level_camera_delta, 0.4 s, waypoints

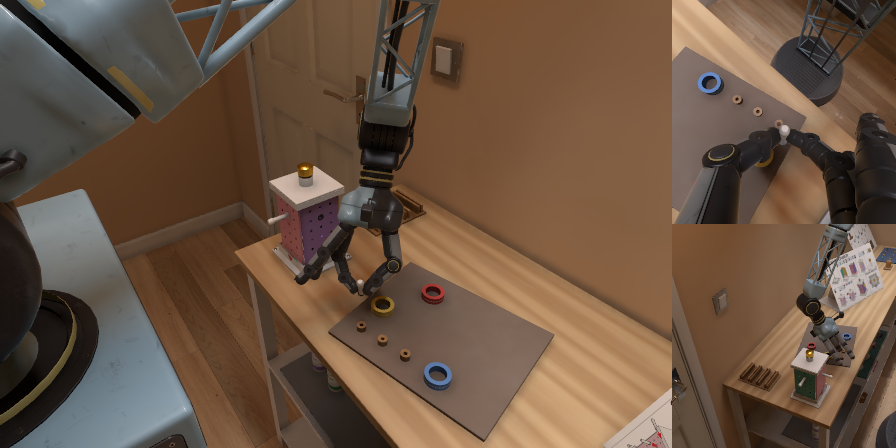R 31 553 604, -16 88 -46, -97 -4 26, 4, tips 0 -15 175, 30 104 173, 0 12 177, -30 96 176. Base. Camera 1474, -2 57 82, 100 3 0

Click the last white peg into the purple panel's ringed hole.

R493479529547468494496t500513495i500504497m500479490r500499501 B500500500
